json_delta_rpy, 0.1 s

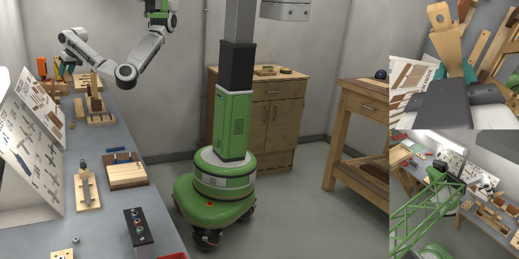R 812 -122 213, 34 -36 -87, -82 -57 -8, 39. Base. Camera 790 1682 622, -33 -86 -38, -94 34 4

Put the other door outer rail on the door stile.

{"arm": {"position": {"x": -4.1, "y": -18.0, "z": 8.3}, "rotation": {"roll": -2.2, "pitch": -2.0, "yaw": 1.4}, "grip": 0.00}}
